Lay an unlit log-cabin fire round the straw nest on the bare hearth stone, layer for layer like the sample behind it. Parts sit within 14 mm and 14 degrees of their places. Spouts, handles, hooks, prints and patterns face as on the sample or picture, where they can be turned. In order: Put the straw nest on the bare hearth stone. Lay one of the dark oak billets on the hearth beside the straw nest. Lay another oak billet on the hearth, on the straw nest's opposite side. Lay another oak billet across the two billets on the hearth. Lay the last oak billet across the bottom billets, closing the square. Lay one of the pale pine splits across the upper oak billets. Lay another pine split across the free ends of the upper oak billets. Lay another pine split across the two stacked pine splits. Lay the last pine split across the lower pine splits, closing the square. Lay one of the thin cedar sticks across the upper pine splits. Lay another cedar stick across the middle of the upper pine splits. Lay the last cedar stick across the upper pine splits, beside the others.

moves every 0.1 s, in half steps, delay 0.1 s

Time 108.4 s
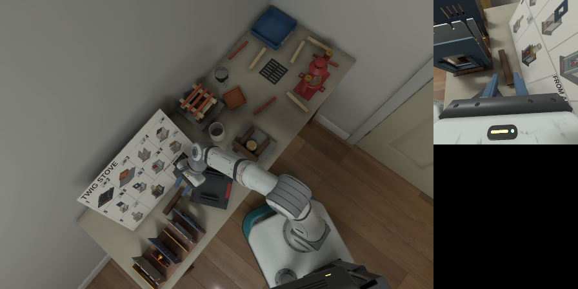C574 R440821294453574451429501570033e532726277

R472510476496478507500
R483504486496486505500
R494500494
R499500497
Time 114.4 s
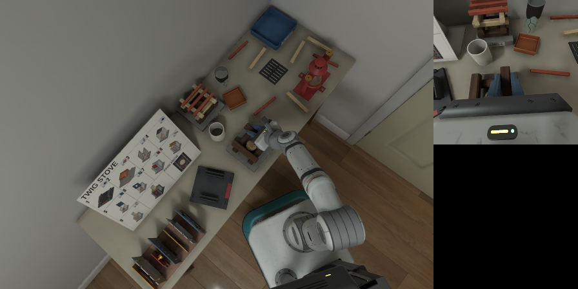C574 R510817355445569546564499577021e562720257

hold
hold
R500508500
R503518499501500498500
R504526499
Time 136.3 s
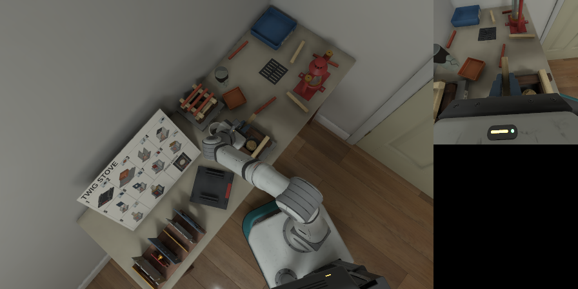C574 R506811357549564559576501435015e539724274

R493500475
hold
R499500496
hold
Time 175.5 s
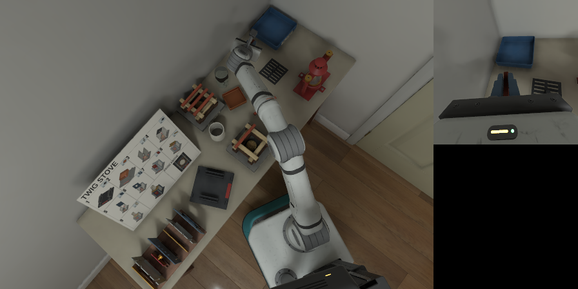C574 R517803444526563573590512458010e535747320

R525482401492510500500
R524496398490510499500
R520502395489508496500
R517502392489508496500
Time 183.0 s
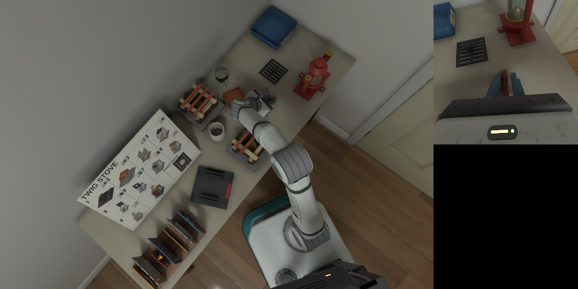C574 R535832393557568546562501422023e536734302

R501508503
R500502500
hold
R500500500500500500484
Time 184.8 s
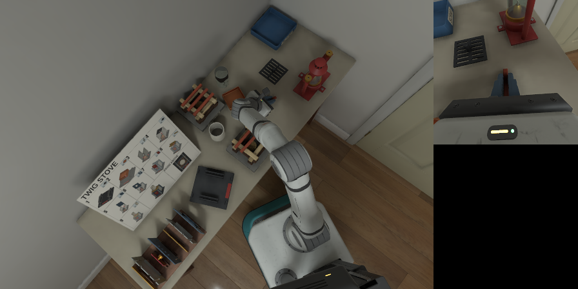C574 R536832394557569546562501422010e537735303

R496416486503500503500
R494414473509500505500
R489418455511500506500
R486424439507498504500
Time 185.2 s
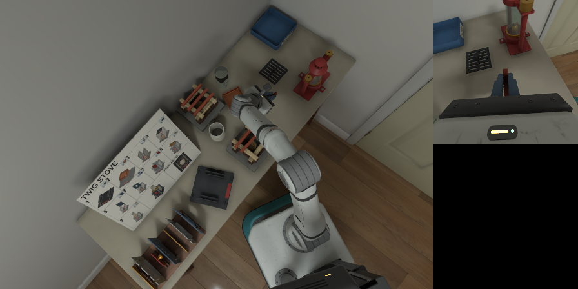C574 R535816391555568548562504422010e541729293

R483436428505496504500
R483448421503494503500
R481466412499492502500
R479484407496490499500
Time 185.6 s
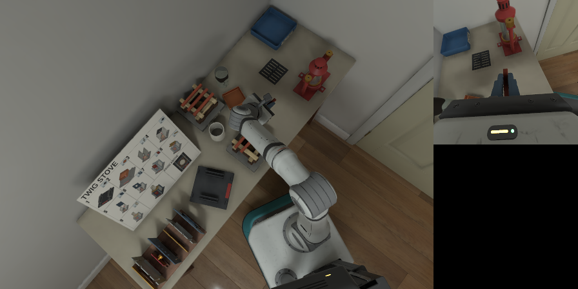C574 R531802376552567553565510424010e548722276

R478498403495488496500
R478508403491486495500
R482516410492486493500
R485518426492486493500
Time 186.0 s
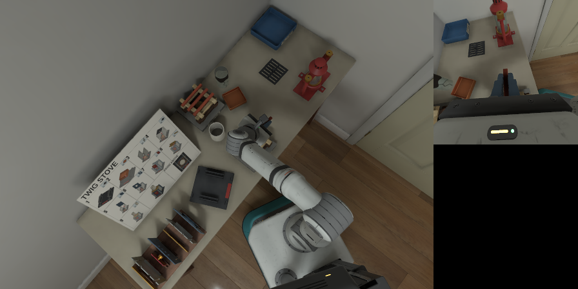C574 R527800355548568555571506430010e556720262

R490514453493490496500
R495508477
R496504492
R497502497
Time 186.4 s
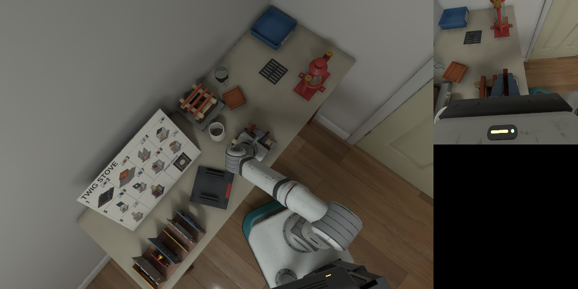C574 R524803344546569556576501435010e560720258

hold
hold
hold
R502510501
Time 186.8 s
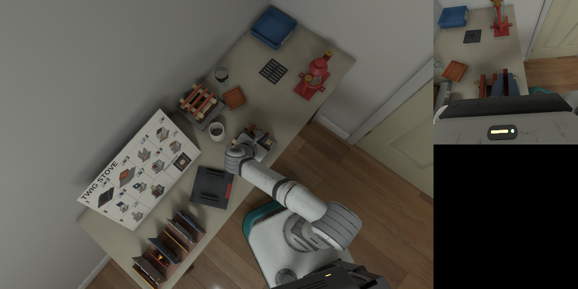C574 R524803344546569556576501435010e559720258

R501520498
R500526500
R500528500
R500520500
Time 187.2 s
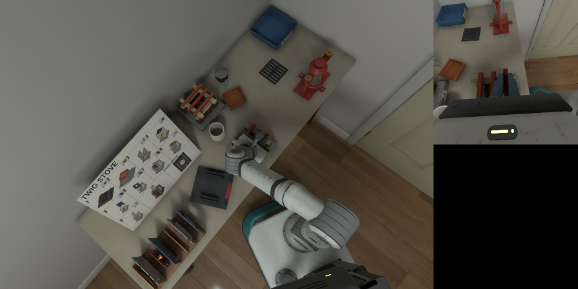C574 R524808344546569556576501435010e558720259

R498510499
hold
R500502500
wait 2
R500502500498498499510
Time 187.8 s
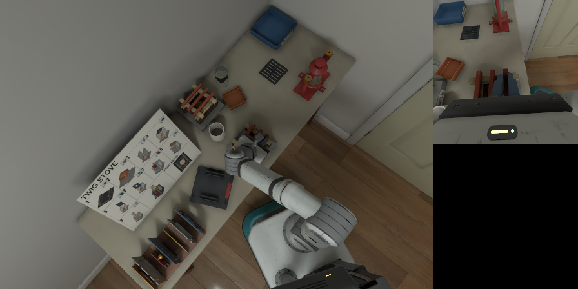C574 R524810344546569556576501435010e557720261

R500502500498500499509
R500502500500500500500
hold
hold
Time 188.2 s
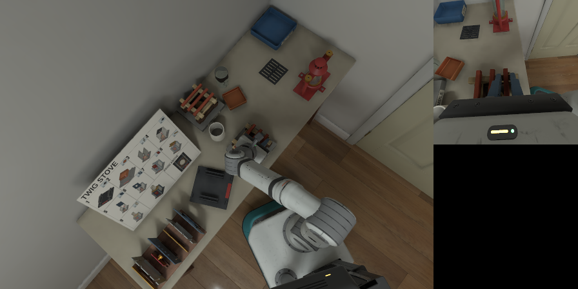C574 R524810344546569556577501436019e556720261

hold
R502494501
R502486501
R499468497501500503500
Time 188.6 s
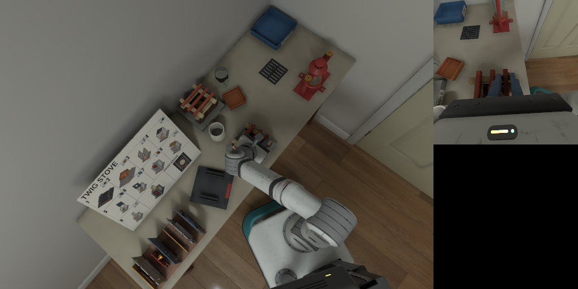C574 R524809344546569556577501436019e557720260

R493442496505500506500
R487422488506500506540
R478416476503500503540
R471420466500500500540
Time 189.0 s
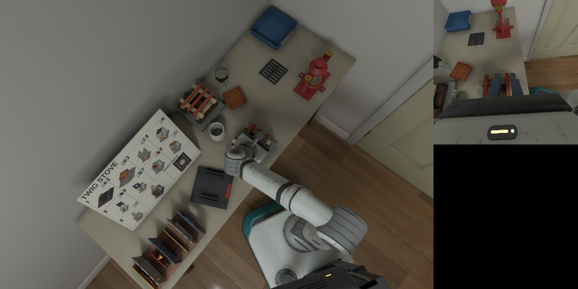C574 R522796342544568558577505436024e562720256

R470430463497500495540
R476450469495500494540
R485474481495500496540
R492490491497500497534
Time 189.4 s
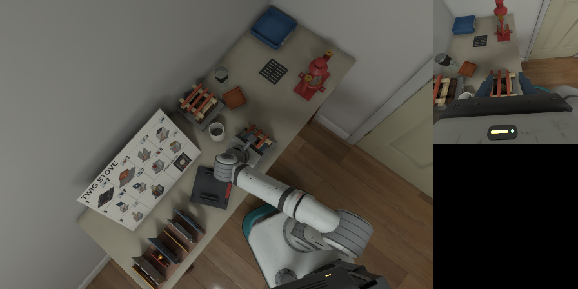C574 R516783335546569557577502436060e566720254

hold
R500500500
hold
hold
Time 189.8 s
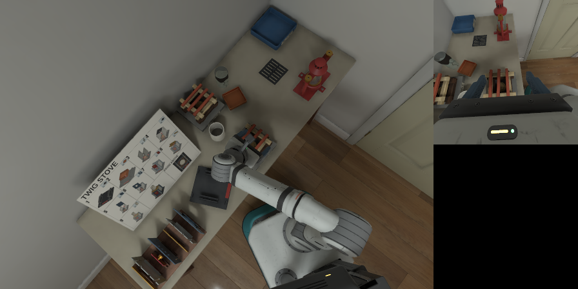C574 R516782334546569556577501436089e565720254

hold
hold
hold
hold
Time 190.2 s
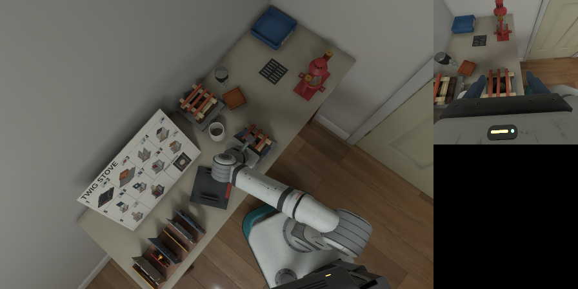C574 R516782334546569556577501436089e565720254

hold
hold
hold
hold
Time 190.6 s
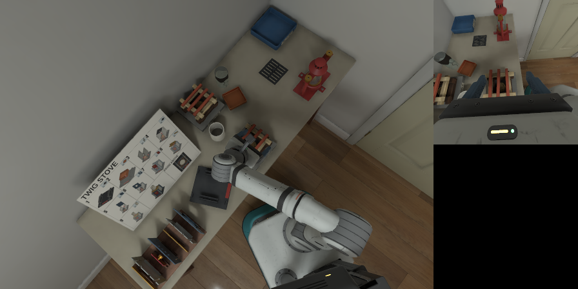C574 R516782334546569556577501436089e565720254

done
